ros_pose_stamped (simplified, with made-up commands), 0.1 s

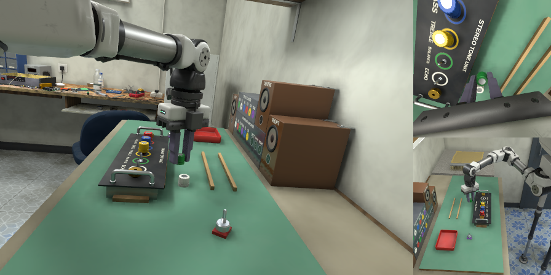R 693 -82 63, -1 0 -100, 89 45 -1, 24. Base. Camera 579 -616 272, 29 92 -27, 95 -27 12
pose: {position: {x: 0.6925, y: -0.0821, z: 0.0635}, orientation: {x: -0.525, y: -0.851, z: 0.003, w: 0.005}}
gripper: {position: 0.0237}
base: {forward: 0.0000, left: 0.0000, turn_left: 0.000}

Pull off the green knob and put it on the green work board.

pose: {position: {x: 0.7033, y: -0.0844, z: 0.0438}, orientation: {x: -0.525, y: -0.851, z: 0.003, w: 0.002}}
gripper: {position: 0.0000}
base: {forward: -0.0002, left: 0.0000, turn_left: 0.000}
